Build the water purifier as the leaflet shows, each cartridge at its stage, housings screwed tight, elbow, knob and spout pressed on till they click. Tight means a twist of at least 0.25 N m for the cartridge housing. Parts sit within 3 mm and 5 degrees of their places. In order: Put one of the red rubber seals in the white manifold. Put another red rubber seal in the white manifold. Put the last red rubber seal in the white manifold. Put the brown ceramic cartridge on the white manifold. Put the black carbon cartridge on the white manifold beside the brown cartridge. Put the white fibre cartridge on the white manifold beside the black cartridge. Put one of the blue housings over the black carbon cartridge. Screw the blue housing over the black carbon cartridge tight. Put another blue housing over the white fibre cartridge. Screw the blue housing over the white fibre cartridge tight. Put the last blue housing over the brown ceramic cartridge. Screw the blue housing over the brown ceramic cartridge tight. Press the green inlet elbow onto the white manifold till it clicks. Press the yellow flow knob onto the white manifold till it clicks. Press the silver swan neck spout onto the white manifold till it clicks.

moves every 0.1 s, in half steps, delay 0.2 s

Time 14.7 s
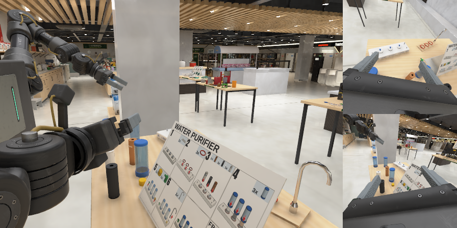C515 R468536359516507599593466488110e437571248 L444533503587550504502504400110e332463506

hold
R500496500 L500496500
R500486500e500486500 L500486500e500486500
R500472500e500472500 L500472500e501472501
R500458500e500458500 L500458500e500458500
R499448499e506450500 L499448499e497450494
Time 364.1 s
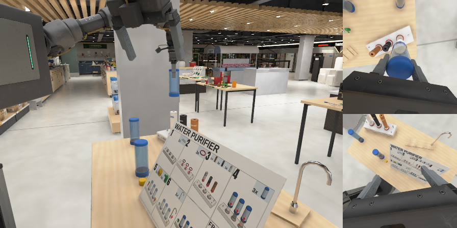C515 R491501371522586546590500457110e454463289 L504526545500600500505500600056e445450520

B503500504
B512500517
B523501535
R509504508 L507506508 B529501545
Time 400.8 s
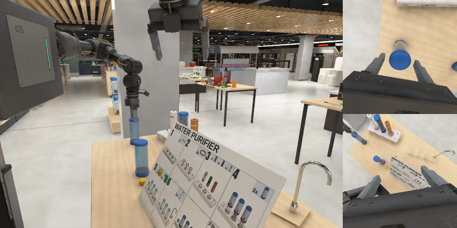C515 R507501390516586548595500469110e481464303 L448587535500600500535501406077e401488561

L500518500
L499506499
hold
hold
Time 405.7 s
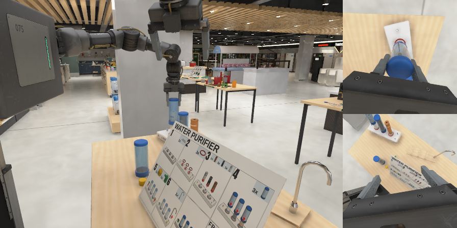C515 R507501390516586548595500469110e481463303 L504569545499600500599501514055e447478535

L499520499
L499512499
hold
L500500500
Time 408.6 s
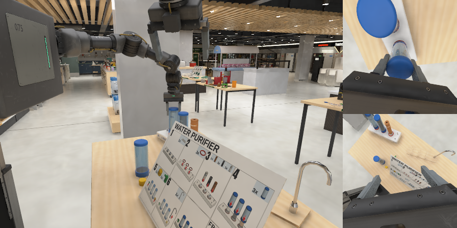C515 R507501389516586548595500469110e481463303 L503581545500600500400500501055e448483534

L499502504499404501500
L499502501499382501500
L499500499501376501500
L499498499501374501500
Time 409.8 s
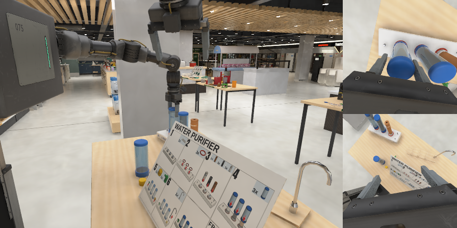C515 R507501390516586548595500469110e481463303 L503581545499600500558501418066e447492535

L499502501500374500500e499496501
L500500500500376500500
L500498500501376501500e504498496
L499500499501376501500e500498497
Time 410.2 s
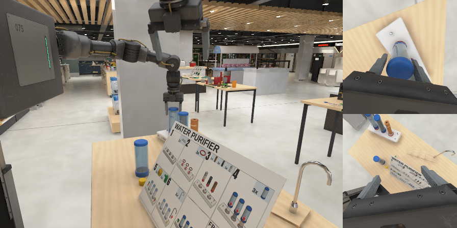C515 R507501390516586548595500469110e481463303 L503581545500600500600500492066e447491536

L501498499501376499500e500496503
L499500499500374500500e496502501
L499500501500376500500e500498500
L499500501500374500500e501498501
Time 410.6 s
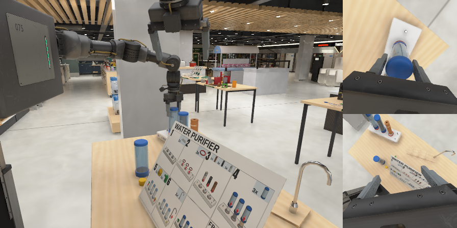C515 R507501389516586548595500469110e481463303 L503581545500600500570500571066e447491536

L500498500500374500500
L500500500500376500500e500504500
L500500500500374500500e503498500
L501500499500376500500
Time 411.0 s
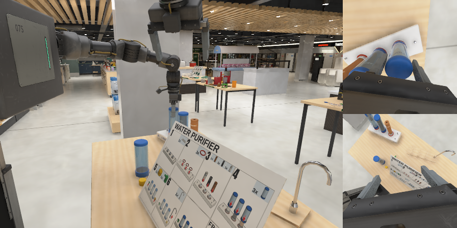C515 R507501390516586548595500469110e481463303 L503581545500600500489500599066e447491536

L499500499501384501500e500508497
L499500499500418500500
L500498500500458500486
L499498501500486500500
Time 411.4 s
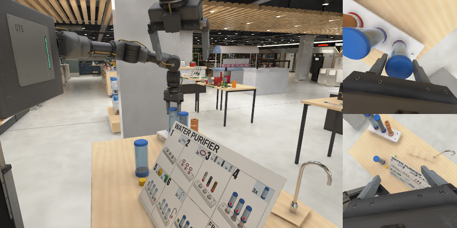C515 R507501390516586548595500469110e481463303 L503581545499600500419499559066e447492535

L500500500500502500500
L500500500500544500500
L497500500500588500500
L497500500500614500500
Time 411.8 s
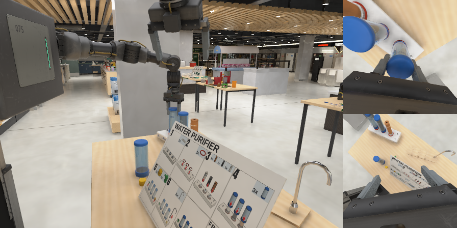C515 R507501389516586548595500469110e481463303 L504581545500600500415500553055e447493535

L497500500500620500496e501476499
L496500501500622500500
L497500503500620500500
L497500503500620500500
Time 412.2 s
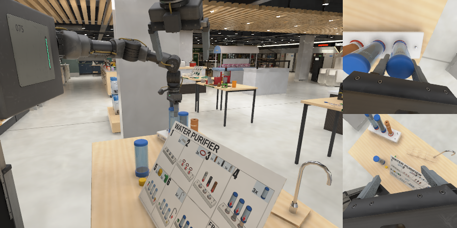C515 R507501389516586548595500469110e481463303 L504581545500600500477500597055e447490535

L497500503500618500500
L496500504500620500500
L496500504500620500500e500494500
L497500506500618500500e499504501
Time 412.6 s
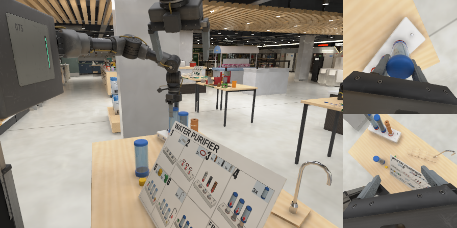C515 R507501389516586548595500469110e481463303 L504581545500600500557500582055e448486535

L497500506499618501500e503506500
L497500506500620500500
L499500507500618500500e500498500
L499500507500616500500e500502500
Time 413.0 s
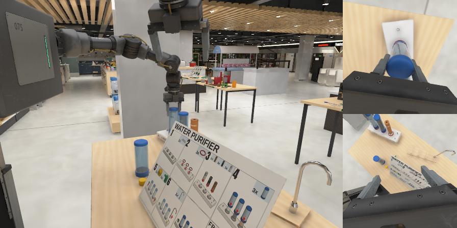C515 R507501389516586548595500469110e481463303 L503581544500600500599500513055e448486535

L499500507500618500500e500506500
L500500506500618500500
L500500506500620500500e500500500
L500500506500620500500e500500500
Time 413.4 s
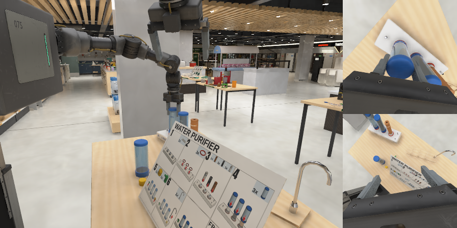C515 R507501389516586548595500469110e481463303 L503581544500600500577500436055e448486535

L500500506500618500500e503504500
Re500502500 L501500504500618500500e504500496
L501500504500618500500e501500499
L501500504500618500500e500502500
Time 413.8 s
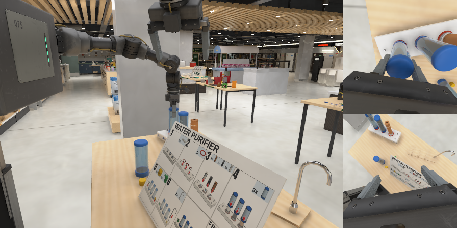C515 R507500389516586548595500469110e481462303 L503581545500600500504500400055e448486535

L501500504500620500500e500500500
L501500501500620500500e503500497
L501500501500620500500
L501500501500618500500
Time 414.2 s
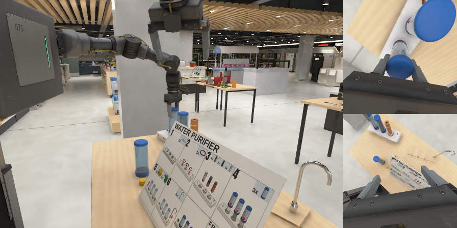C515 R507501389516586548595500469110e481463303 L503581545500600500429500430055e448486535

L500500500500610500500
L500500500500574500500
hold
hold
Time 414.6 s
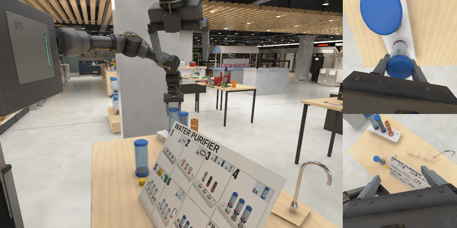C515 R507501389516586548595500469110e481463303 L503582545500600500400500500055e449483534

hold
L499500499500500500515
L499500499500490500511
L499500499500450500500
L499500499500404500500
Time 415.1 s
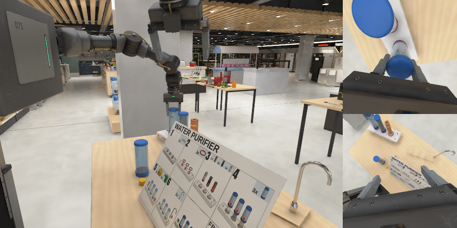C515 R507501390516586548595500469110e481463303 L503582545500600500400500506055e449483534

L499500501501380501500
L499500501501374501500
L500500500500376500500
L500500500500376500500
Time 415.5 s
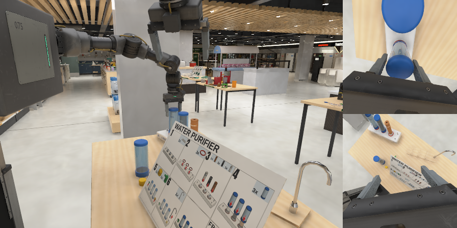C515 R507501390516586548595500469110e481463303 L503582545500600500412500453066e448486535

L500498500500374500500
L499500499500374500500
L500500500501374499500e496506504
L500500500503376500500
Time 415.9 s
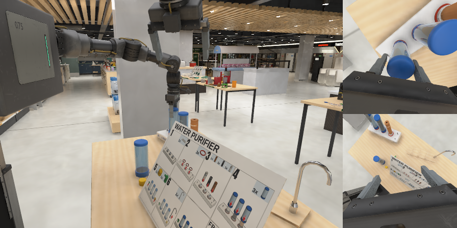C515 R507501390516586548595500469110e481463303 L503582545499600500480500402066e448490535

L500498500501376501500e501500496
L500500497500374500500e499498499
L500500500500374500500e503496500
L500500500500376500500
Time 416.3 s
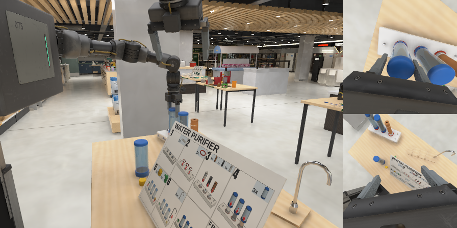C515 R507501390516586548595500469110e481463303 L503582545499600500563501423066e447492535

L500498500500374500500e497500500
L499500499500374500500e500498503
L500498500501376501500e500496497
L500500500501376501500e501500496
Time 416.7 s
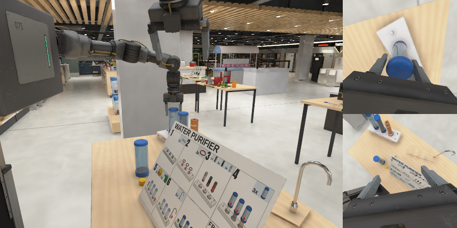C515 R507501390516586548595500469110e481463303 L503582545500600500600500500066e447492535

L500498500501374501500e500498497
L499500499501372499500e499496504
L499500499501374499500
L500498500500372500500e500500497
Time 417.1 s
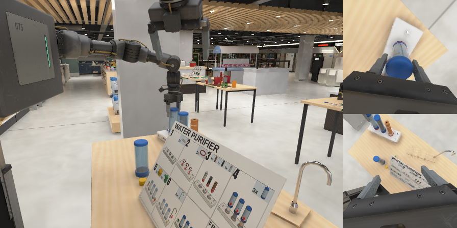C515 R507501390516586548595500469110e481463303 L503581545499600500563501577066e447491535

L499502501500374500500e501500499
L500500500500374500500
L499500499500374500500e500504503
L500500500500382500500
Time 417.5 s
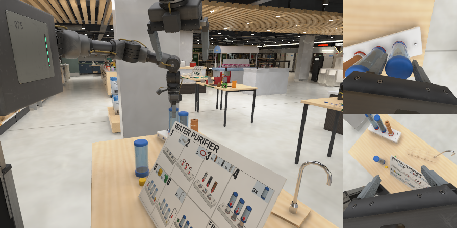C515 R507501390516586548595500469110e481463303 L503581545500600500481500598066e447491535

L500498500500418500500
L499500501500458500486
L500498500500486500500
L500500500500502500500
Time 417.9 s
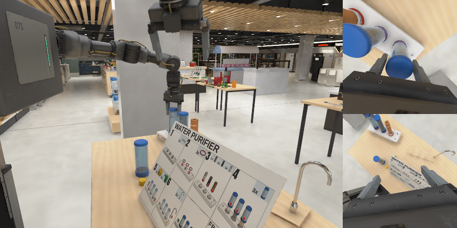C515 R507501390516586548595500469110e481463303 L503582545499600500417500556066e447493535

L499500499500544500500e500484500
L497500500500588500500
L497500500500614500500
L497500500500620500495
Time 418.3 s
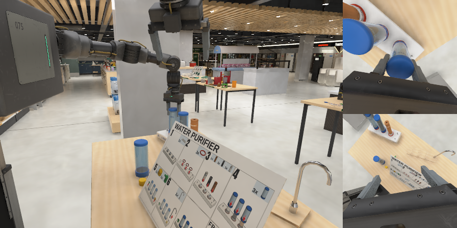C515 R507501389516586548595500469110e481463303 L503582545500600500420500560055e447492535

L497500500500620500500
L497500500500620500500
L496500501500620500500e503474497
L496500501500620500500e501480499
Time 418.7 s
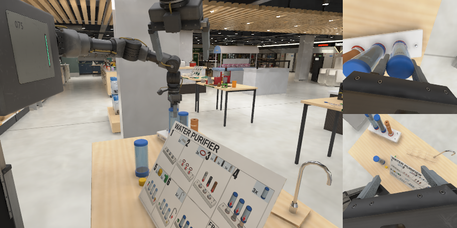C515 R507501389516586548595500469110e481463303 L504582545500600500488500599055e448489535

L497500503500618500500e500492500
L497500503499620501500e501504499
L497500503499620501500
L497500503499618501500e501504499
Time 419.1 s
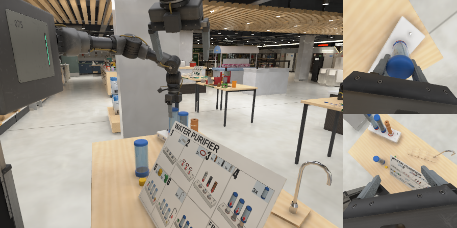C515 R507501389516586548595500469110e481463303 L504582545500600500565500576055e448486534

L497500503499620501500
L497500503499620501500e501504499
L499500504499620501500
L499500504499620501500e504504499
